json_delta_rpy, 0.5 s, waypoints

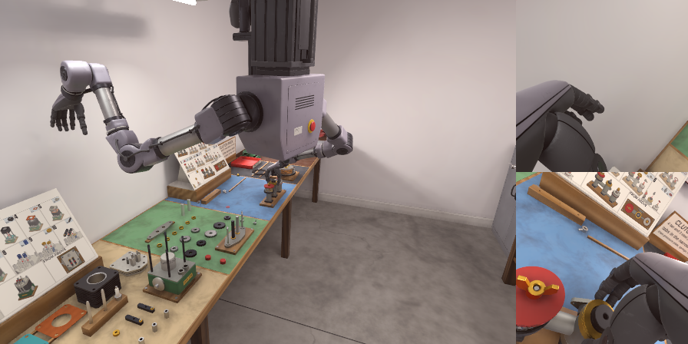R 365 -497 926, 0 0 -100, 100 1 0, 47, tips 15 15 124, 23 77 126, 5 77 126, -11 40 63, -27 38 57. L 592 424 1370, 0 0 -100, -100 0 0, 96, tips 15 12 123, 26 -105 124, 5 -106 125, -16 -106 122, -40 -102 103. Base. Camera -589 918 1618, 56 -75 -35, -80 -60 0

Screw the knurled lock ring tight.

{"right": {"position": {"x": -0.7, "y": -1.3, "z": -0.2}, "rotation": {"roll": 0.1, "pitch": 0.2, "yaw": 47.2}, "grip": 0.47, "thumb": {"thumb_x": -0.3, "thumb_y": 1.1, "thumb_z": -0.1}, "index": {"index_x": -0.3, "index_y": -0.7, "index_z": 0.0}, "middle": {"middle_x": 0.0, "middle_y": -0.7, "middle_z": -0.1}, "ring": {"ring_x": -0.2, "ring_y": 0.3, "ring_z": -0.8}, "little": {"little_x": -0.4, "little_y": 0.2, "little_z": -0.7}}, "left": {"position": {"x": 0.1, "y": 0.0, "z": 0.0}}, "base": {"forward": -0.1, "left": 0.2, "turn_left": 0.0}}
